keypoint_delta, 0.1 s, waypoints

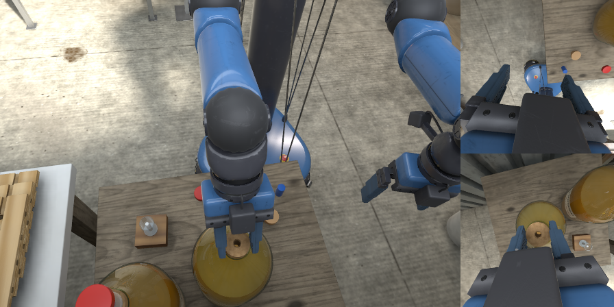R 34 474 107, 6 90 -43, -99 0 -16, 41. L 334 503 202, 0 100 0, -99 0 13, 94. Base. Camera 818, 4 87 50, 100 -5 0

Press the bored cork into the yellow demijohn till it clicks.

R501500502514499501485499497 L500499501501502499501500501 B500500500
